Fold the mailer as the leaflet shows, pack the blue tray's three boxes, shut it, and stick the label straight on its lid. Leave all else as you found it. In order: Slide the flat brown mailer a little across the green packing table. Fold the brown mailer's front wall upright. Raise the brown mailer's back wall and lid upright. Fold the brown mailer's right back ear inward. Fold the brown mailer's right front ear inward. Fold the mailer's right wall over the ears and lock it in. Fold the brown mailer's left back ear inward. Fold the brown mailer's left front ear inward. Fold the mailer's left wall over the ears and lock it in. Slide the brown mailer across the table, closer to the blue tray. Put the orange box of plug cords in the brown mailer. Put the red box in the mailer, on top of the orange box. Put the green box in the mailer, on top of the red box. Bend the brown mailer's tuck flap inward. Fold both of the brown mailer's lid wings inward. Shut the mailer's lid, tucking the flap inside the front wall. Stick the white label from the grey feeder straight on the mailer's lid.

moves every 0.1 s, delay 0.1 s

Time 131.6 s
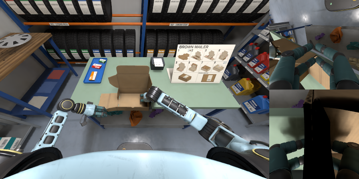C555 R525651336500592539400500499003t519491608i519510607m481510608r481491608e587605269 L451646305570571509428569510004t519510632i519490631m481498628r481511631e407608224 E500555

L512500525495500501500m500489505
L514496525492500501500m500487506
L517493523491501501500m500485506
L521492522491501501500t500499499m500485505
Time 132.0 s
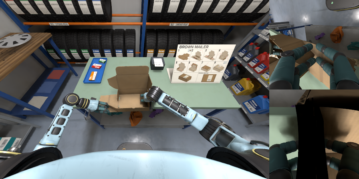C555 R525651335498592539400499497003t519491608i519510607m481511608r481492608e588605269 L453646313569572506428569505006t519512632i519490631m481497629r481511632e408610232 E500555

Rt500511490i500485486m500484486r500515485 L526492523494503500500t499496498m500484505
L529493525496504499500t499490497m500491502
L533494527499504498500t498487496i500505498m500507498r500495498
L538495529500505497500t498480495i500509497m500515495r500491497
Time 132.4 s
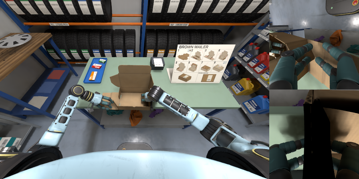C555 R527651336499592539400499499003t519490608i519509607m481508607r481489608e588605269 L457644320567574497426567503022t521528634i519490631m481484633r481510631e409610245 E500555

L546497526501507496500i500508497m500514495r500492497
R501501501500500500500 L501501501500500500500
Ri500487487m500490489r500521483 L496502497500498499500
L494503496
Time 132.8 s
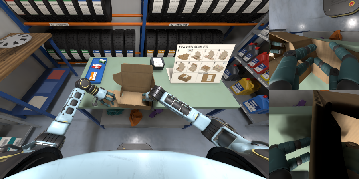C555 R528651336498592538400498499003t519489608i519508607m481506606r481486608e589604268 L460642323563578492423563504022t521536634i519498628m481494630r481506630e411609255 E500555

hold
hold
R496501497 L505498499
L503499496
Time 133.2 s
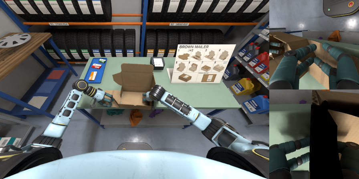C555 R529651337499592538400499500003t519489608i519508607m481506606r481487608e589604268 L459643322563577493423564503011t520525634i519498628m481494630r481506630e410609252 E500555

L499499492
L496499488
L494498486r500496498
L494498481t499487496m500505497e497501482
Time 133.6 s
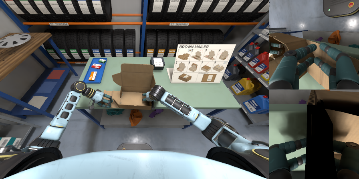C555 R528651336498592538400499499003t519490608i519509607m481507607r481488608e589604268 L457642320564576493424564503004t519518633i519498628m481494630r481506630e408609249 E500555

Rt500511491m500487487r500518485 L493498478
L493499475t500495499i500492503m500495501r500505501
L491499473
L491499471t500500501
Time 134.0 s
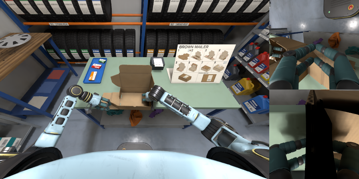C555 R528651336499592538400499499003t519490608i519509608m481508607r481489608e589604268 L455642313565576494424565503000t518510630i519494629m481492630r481508630e407609242 E500555

L492498472r500502501
L494498479500501500500
R500501499 Lm500501500r500499500
Lm500501500r500499500
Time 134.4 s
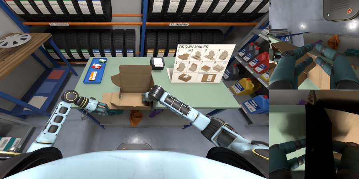C555 R528651336499592538400499499003t519490608i519509608m481508606r481489608e589604268 L453642305565576494425565504003t518510631i519490631m481489631r481511631e404608234 E500555

hold
L500500499
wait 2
R500500498 L504505501504498498500
R500500496501500500500 L508509503508495497500
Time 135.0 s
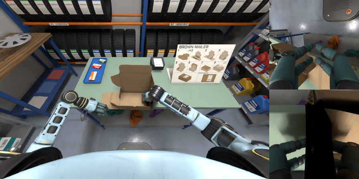C555 R528651336499592538400499499003t519490608i519509608m481508606r481489608e589604268 L452642305565575494425566504003t518510631i519490631m481490631r481510631e404608233 E500555

R500500494501499500500 L510512504512494496500
R500500493 L510513504512494496500
Ri500485485 L508509503509495497500
hold
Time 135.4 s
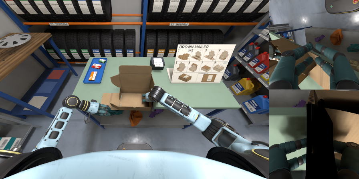C555 R528651335498592539400499498003t519490608i519509608m481508606r481489608e589604268 L455646306569572506427568507003t518510631i519490631m481490631r481510631e407609228 E500555

Rt500510493i500486487m500487489r500516488
R500500499t500511492i500485485m500486487r500517486
Rt500511491 L500500499501500500500
Rr500517485
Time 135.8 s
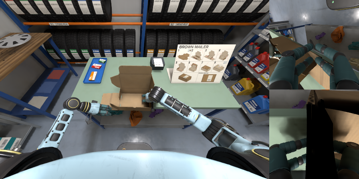C555 R528651334498592539400499498003t519490608i519509608m481508606r481489608e590604267 L456647307569572510428569508003t518510631i519490631m481490631r481510631e408609226 E500555

hold
hold
Rt500506496i500492493m500492494r500510493
Rt500501500i500501500m500500501r500500501
Rt500498500i500502500m500502500r500498500
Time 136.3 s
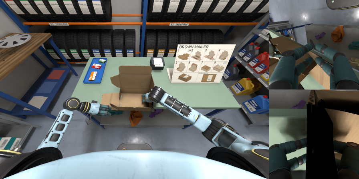C555 R528651334498592539400499498004t519490608i519510608m481509607r481489609e589604267 L456647307569572510428569508003t518510631i519490631m481490631r481510631e408609225 E500555

Rt500496500i500504500m500504500r500496500
Rt500496499m500504499r500496499
Ri500503499
hold
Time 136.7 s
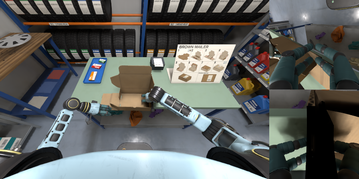C555 R528651335498592539400499498012t519486608i519514608m481513607r481485609e589604267 L456647307569572510428569508003t518510631i519490631m481490631r481510631e408609225 E500555

Rt500498500i500502500m500502501
Ri500501501
Rt500499501m500502502
Ri500501501
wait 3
R500501499t500505500i500496500m500495500r500504500 L500500503
R500502499 L500500507499501500500
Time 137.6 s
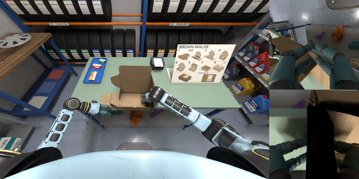C555 R528651335498592539400499498016t519484609i519516609m481516609r481484609e589604267 L456647307569572510428569508003t518510631i519490631m481490631r481510631e408609225 E500555

R500503499t500505500i500495500m500495500r500504500 L499500510498501500500
R501504499t500505500i500495500m500495500r500504500 L499500510498501500500
Rt500501500i500500501m500499500r500500501 L499500507499501500500
Rt500505496i500494495m500493495r500507495
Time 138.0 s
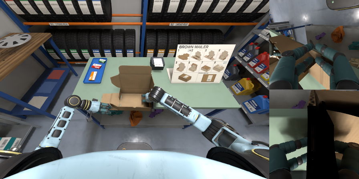C555 R528651335498592538400499498007t519489610i519512609m481511609r481487609e589604267 L456647310569572508428569508003t518510631i519490631m481490631r481510631e408610229 E500555

Rt500509492i500487490m500487489r500514489 L500500501
Rt500512489i500483485m500483484r500518484
R500503499
Rt500510491r500516486
hold
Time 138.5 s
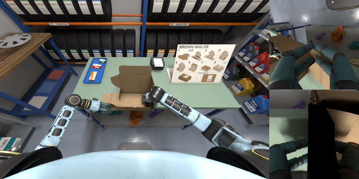C555 R528651335498593538400499498003t519491608i519510608m481509608r481490608e589604268 L456647311569572507428569508003t518510631i519490631m481490631r481510631e408610231 E500555

hold
L502498504498500500500
L504496507497500500500
L506495510496500500500
L507493510496500500500
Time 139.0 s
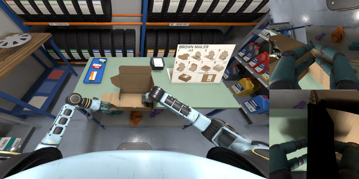C555 R528651335499593538400499498003t519491608i519510608m481509608r481490608e589604268 L456646312569572506428569507003t518510631i519490631m481490631r481510631e408610233 E500555

L507493510495500500500
L508493509495500500500
L509493509495500500500
L510493508496500500500m500499500
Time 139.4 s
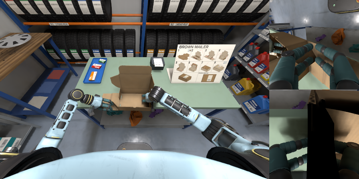C555 R528651335499593538400499498003t519491608i519510608m481509608r481490608e589604268 L459644315569572502428569503003t518510631i519490631m481491631r481510631e409610238 E500555

hold
hold
Lm500498501
hold
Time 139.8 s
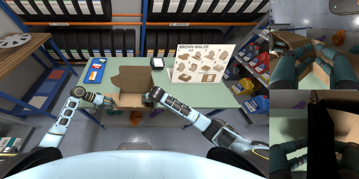C555 R528651335498593538400499498003t519491608i519510608m481509608r481490608e589604267 L460643317569572500428569501003t518510631i519490631m481491630r481510631e410611242 E500555

Lm500497501
hold
L503499501
L507498504500501500500
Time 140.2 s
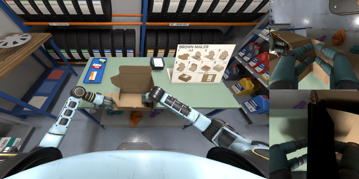C555 R528651335498593538400499498003t519491608i519510608m481509608r481490608e589604267 L461643317570572500428570501003t518510631i519490631m481490631r481510631e410611242 E500555

L511497508500502500500
L513496511500503500500
L513497513500503500500
R500503499 L514497514500503500500m500498501
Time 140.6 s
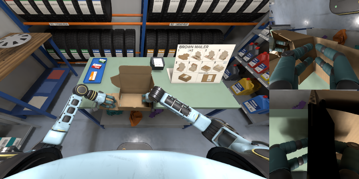C555 R528651335498593538400499498003t519491608i519510608m481509608r481490608e589604268 L463642319569572498428570502003t518510631i519490631m481490631r481510631e411611246 E500555

L515497515500503500500
L518498516500504500500
R500504499 L523499515500506500500
L529500511500507500500
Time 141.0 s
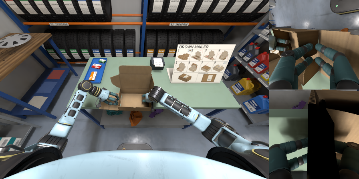C555 R528651335499593538400499498003t519491608i519510608m481509608r481490608e589604268 L469642325570572494429570505003t518510631i519490631m481489631r481510631e414611253 E500555

L532500503501507500500
L532501492501507500500i500498501e516504506
L527501483501506500500m500501500
L521501478i500497501m500502499
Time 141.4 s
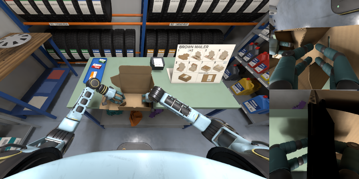C555 R528652334499593538400499498003t519491608i519510607m481509608r481490608e589605267 L479642325569572489429570511002t518510631i519492630m481488632r481510631e419611259 E500555

L514500480
L508500487i500497501
hold
hold
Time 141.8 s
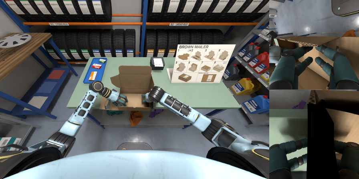C555 R527652335498593538400499498003t519491608i519510607m481509608r481490608e589605268 L483642320568572488429569513003t518510631i519490631m481490631r481510631e420613255 E500555

L499496503
L495489513
L490475516500499500500
L485456511500497499500
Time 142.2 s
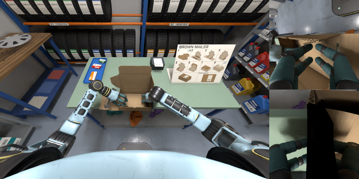C555 R527652335498593538400499498003t519491608i519510607m481509608r481490608e589604268 L482640322569572488429570513004t518510631i519489631m481490631r481510631e420612256 E500555

L473450501500493498500
Rt500510492r500516485 L453459492499488496500e477498480
L437475485499484493500i500501500e473500460
L427488480499482491500e474500447
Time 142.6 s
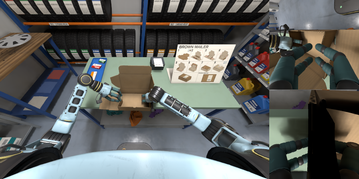C555 R527651334498593538400499498003t519491608i519510607m481509608r481490607e589604267 L472626323571570494430572506005t518510631i519488632m481490631r481510631e416611257 E500555

L426501475500481489500e481499437
L430514469501481486500e492499431
L439524466501482486500e502499434
L450528467501484487500
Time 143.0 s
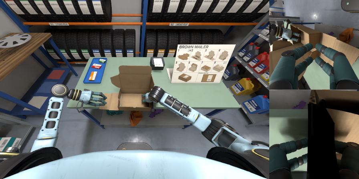C555 R528652335498593538400499498003t519491608i519510607m481509608r481490607e589605268 L449627315580559511441581493004t518510631i519489632m481490631r481510631e410611238 E500555

L464524474501489491500
L479515484501493495500
hold
hold
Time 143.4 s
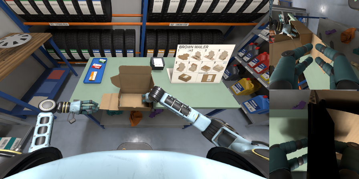C555 R528652335498593538400499498003t519491608i519510607m481509608r481490607e589605268 L438633308584550522451586488004t518510631i519490631m481490631r481510631e412611223 E500555

L500501499
hold
Lt500501500
Lt500508503i500492503m500492503r500508503
Lt500526505i500474505m500474505r500526505
Lt500541503i500456502m500456503r500544503
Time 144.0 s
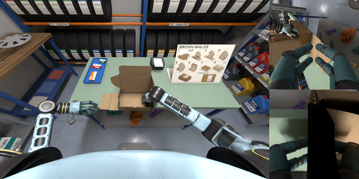C555 R528652335498593538400499498003t519491608i519510607m481509608r481490607e589605268 L437634308584550522452587487007t518512632i519488632m481489632r481511632e412611222 E500555

Lt500543498i500453497m500453498r500547498
Lt500532495i500466495m500465495r500535495
Li500481495m500481495
hold
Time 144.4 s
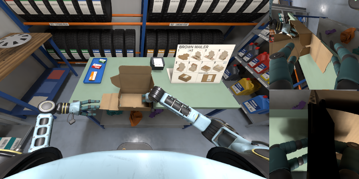C555 R528652335498593538400499498003t519491608i519510607m481509608r481490607e589605268 L437634308584550522451586487101t518559633i519442634m481442634r481558634e413611222 E500555

hold
L500510496501498496500t500495500i500505500m500505500r500495500
L498521492503496492500t500489500i500512500m500512500r500489500
L497529489504495489500t500489500i500512500r500489500
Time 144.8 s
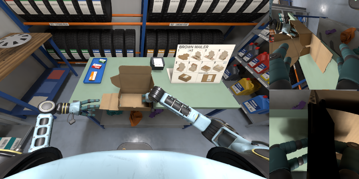C555 R528652335498593538400499498003t519491608i519510607m481509608r481490607e589605268 L437635308584549523452587487111t518564632i519435631m481435631r481565631e413611222 E500555

L497531488504494489500t500490499i500511499m500510499r500490499
L497532487504494488500t500490499i500511499m500510499r500490499
L497532487504493489500t500489497i500511496m500511497r500490499
L497532487504493488500t500488489i500512489m500512491r500489492
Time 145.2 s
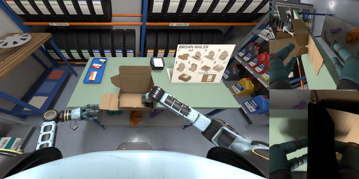C555 R528652335498593538400499498003t519491608i519510607m481509608r481490607e589605268 L436644304588537530465593489084t518550631i519450631m481449631r481551631e418612219 E500555

L498532488504493489500t500490489i500509490m500513486r500487486
Rt500509493 L500531490502494489500t500495491i500506491m500506491r500494491
L503530493500495490500t500496495i500505494m500505493r500495492
L506526498497496492500t500498499i500504499m500502500r500497500
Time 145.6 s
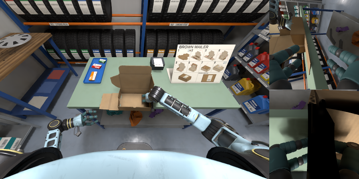C555 R528652335498593538400499498003t519491608i519510607m481509608r481490607e589605268 L435654301590523538479597491058t518537620i519462621m481464620r481537621e423614219 E500555

L509522501494496494500t500493498i500511497m500510498r500489498
L512518504492497496500t500498499i500503499m500503499r500497499
L512515506492498497500t500496498i500507497m500507497r500493497
L509510505494499498500t500503500i500495499m500496499r500504498
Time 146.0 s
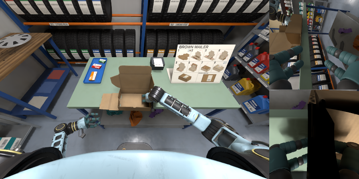C555 R528652335498593538400499498003t519491608i519510607m481509608r481490607e589605268 L438662301590517541488598485045t518532618i519470618m481470618r481531619e425615222 E500555

Lt500503500
hold
L501501500r500502500
hold
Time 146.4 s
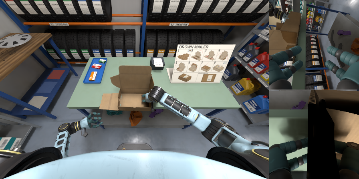C555 R528652335498593538400499498003t519491608i519510607m481509608r481490607e589605268 L440665302590517541490598480051t518534617i519466617m481467617r481534617e425616224 E500555

hold
hold
L505499510499499499500
L510497519497499499500
L512489523495500499500
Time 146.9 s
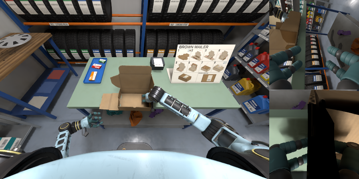C555 R528652335498593538400499498003t519491608i519510607m481509608r481490607e589605268 L440665304589517541491597480052t518534617i519466617m481466617r481534617e425616225 E500555

L511479521493501499500
L507467515491503499500
L505458510491505501500
L505454508493513505500
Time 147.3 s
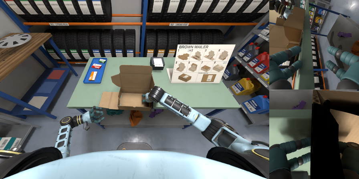C555 R528652335499593538400499499003t519491608i519510608m481508607r481489608e589605268 L443658310590520538491595472052t518534617i519466617m481466617r481534617e425616227 E500555

L507454507497521508500
L509460508504528510500
L510468509511531511500m500498501
L511475511518531510500m500497501e475492540
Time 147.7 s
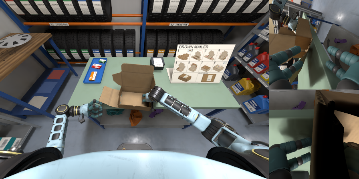C555 R528652335499593538400499500003t519491608i519510608m481507607r481488608e589605268 L446644312594529517476594474052t518534617i519466617m481468616r481534617e419615230 E500555

L511481514520529508500e476489541
Rm500487487r500518484 L508487524516523507500m500497501
L504491535510515506500m500497501
L505492541504505507500
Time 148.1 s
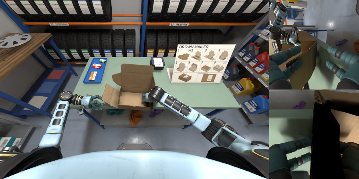C555 R528651335498593538400499499003t519491608i519510607m481507607r481488608e589605268 L449638317593536495464593501052t518534617i519466617m481466617r481534617e412612243 E500555

L511491541500498508500
L523487529499493509500
L534483515500492510500
L543485504501494512500
